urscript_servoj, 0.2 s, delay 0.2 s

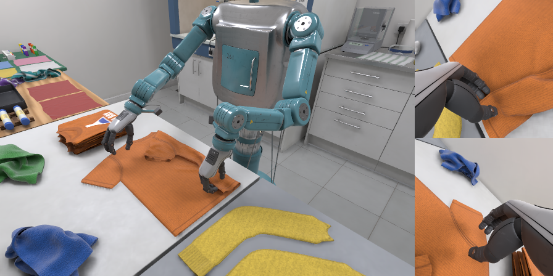R joints 59 4 -51 54 10 -52 42, 686 -61 876, 20 2 -98, 98 8 20, 40, tips 15 19 125, 22 75 125, 4 75 125. L joints 41 19 -15 80 23 -93 10, 541 277 853, -36 0 -93, -93 0 36, 28, tips 15 -25 125, 21 -69 126, 4 -68 126. Torso joints 329. Base. Camera 941 654 1364, -58 -61 -54, -72 69 0
servoj([1.0274, 0.0645, -0.8826, 0.9485, 0.1736, -0.9028, 0.7253]) # right
rq_move(148) # right
set_thumb([0.015, 0.019, 0.125]) # right
set_index([0.022, 0.075, 0.125]) # right
set_middle([0.004, 0.075, 0.125]) # right
servoj([0.7082, 0.3345, -0.2661, 1.3877, 0.3941, -1.6245, 0.1819]) # left
rq_move(180) # left
set_thumb([0.015, -0.025, 0.125]) # left
set_index([0.021, -0.069, 0.126]) # left
set_middle([0.004, -0.068, 0.126]) # left
set_torso([0.329])
set_base([0.000, 0.000, 0.0000])

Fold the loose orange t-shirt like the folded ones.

rq_move(147) # right
set_index([0.021, 0.075, 0.125]) # right
set_middle([0.004, 0.074, 0.126]) # right
servoj([0.6032, 0.3611, -0.2359, 1.5296, 0.3704, -1.5101, 0.2036]) # left
rq_move(148) # left
set_thumb([0.015, -0.019, 0.124]) # left
set_index([0.021, -0.074, 0.126]) # left
set_middle([0.004, -0.074, 0.125]) # left
